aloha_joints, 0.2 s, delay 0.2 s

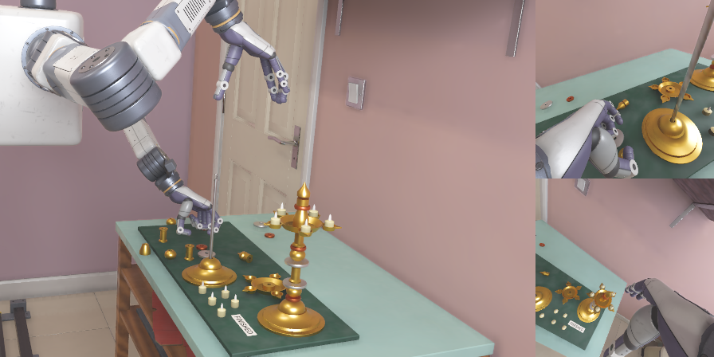R joints 61 87 -23 132 -91 93 -136, 392 -343 1293, 0 0 -100, 100 0 0, 96, tips 15 -12 123, 21 106 124, 4 106 125, -13 107 122, -28 104 102. L joints 59 39 -108 112 4 -46 117, 444 30 876, -4 -45 -89, -100 6 1, 25, tips 16 -19 106, 17 -75 108, 6 -44 74, -10 -40 66, -21 -39 60. Torso joints 824. Base. Camera -83 -1474 1440, 41 88 -24, 91 -40 8
[1.037, 0.685, -1.883, 1.952, 0.071, -0.811, 2.048, 0.27, 0.016, -0.019, 0.106, 0.017, -0.075, 0.108, 0.006, -0.044, 0.074, -0.010, -0.040, 0.066, -0.021, -0.039, 0.060, 1.069, 1.518, -0.400, 2.312, -1.589, 1.620, -2.379, 1.00, 0.015, -0.012, 0.123, 0.021, 0.106, 0.124, 0.004, 0.106, 0.125, -0.013, 0.107, 0.122, -0.028, 0.104, 0.102, 0.824, 0.000, 0.000, 0.000]

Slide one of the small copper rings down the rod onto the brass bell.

[1.118, 0.882, -1.959, 1.937, 0.073, -0.527, 1.946, 0.20, 0.016, -0.020, 0.107, 0.016, -0.073, 0.108, 0.006, -0.043, 0.074, -0.010, -0.040, 0.066, -0.021, -0.039, 0.060, 1.068, 1.519, -0.400, 2.310, -1.590, 1.619, -2.381, 1.00, 0.015, -0.012, 0.123, 0.021, 0.106, 0.124, 0.004, 0.106, 0.125, -0.013, 0.107, 0.122, -0.028, 0.104, 0.102, 0.824, 0.000, 0.000, 0.000]
